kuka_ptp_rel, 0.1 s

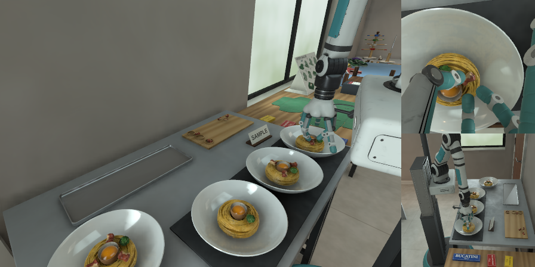R joints 52 31 142 2 7 -74, 246 -238 74, 0 0 -100, 94 34 0, 23, tips 0 -20 147, 109 -35 133, 11 16 147, -11 15 147, -105 -34 136. Torso joints 829. Base. Camera 201 557 456, 51 -73 -46, -83 -56 -3

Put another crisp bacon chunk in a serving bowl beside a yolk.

PTP_REL {A1 -1.87, A2 -0.01, A3 -1.96, A4 -0.26, A5 1.93, A6 -0.59}
GRIP(22.1)
SET_little({little_x -1.6, little_y -0.5, little_z -1.1})
